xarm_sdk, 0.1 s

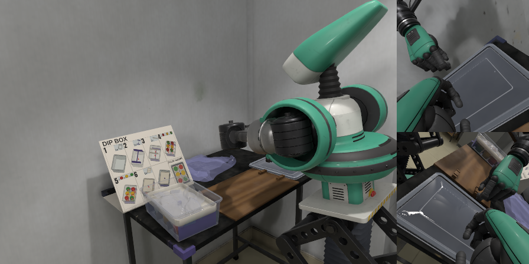R 437 -431 834, 0 2 -100, 0 100 2, 11, tips 17 29 106, 18 65 108, 6 43 74, -10 40 67, -22 39 60. L 436 -265 839, 0 -1 -100, 0 100 -1, 11, tips 17 -29 106, 17 -65 108, 7 -43 74, -10 -40 66, -21 -39 59. Base. Camera -325 865 1341, 74 -63 -24, -66 -75 -5
right.set_servo_cartesian([437.0, -430.6, 834.4, 178.7, 0.2, 179.9])
right.set_gripper_position(93)
right.move_thumb(17.0, 28.8, 106.5)
right.move_index(17.8, 65.2, 107.6)
right.move_middle(6.2, 43.4, 74.4)
right.move_ring(-10.0, 40.0, 66.5)
right.move_little(-21.6, 39.1, 60.1)
left.set_servo_cartesian([436.2, -264.8, 838.6, -179.2, 0.0, -179.9])
left.set_gripper_position(94)
left.move_thumb(17.4, -28.7, 106.4)
left.move_index(17.5, -65.1, 107.7)
left.move_middle(6.5, -43.4, 74.2)
left.move_ring(-10.0, -40.1, 66.4)
left.move_little(-21.5, -39.1, 59.2)
base.move(0.0, 0.0, 0.0)

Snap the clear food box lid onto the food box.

right.set_servo_cartesian([435.2, -433.7, 805.9, 178.3, 0.1, 179.5])
right.set_gripper_position(92)
right.move_thumb(17.5, 28.8, 105.7)
right.move_index(17.6, 65.2, 108.1)
right.move_middle(5.8, 43.5, 74.5)
right.move_ring(-10.1, 40.1, 66.2)
right.move_little(-20.5, 38.8, 59.5)
left.set_servo_cartesian([436.3, -264.9, 838.6, -179.3, 0.0, -180.0])
left.move_thumb(17.5, -28.4, 106.5)
left.move_index(17.0, -65.2, 107.7)
left.move_middle(6.5, -43.2, 73.9)
left.move_ring(-10.0, -40.1, 66.5)
left.move_little(-21.2, -39.1, 58.6)
base.move(-0.1, 0.0, 0.0)
